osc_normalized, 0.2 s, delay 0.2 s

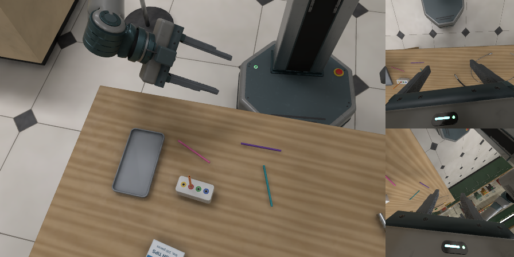R 509 -360 154, -8 86 -51, -74 29 61, 69. L 574 6 274, 0 0 -100, 0 100 0, 128. Camera 949 -340 761, -44 -9 -89, -12 99 -4

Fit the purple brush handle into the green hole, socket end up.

[0.047, 0.190, -0.077, 0.061, -0.083, 0.119, 0.71, 0.000, 0.000, 0.000, 0.000, 0.000, 0.000, -1.00]
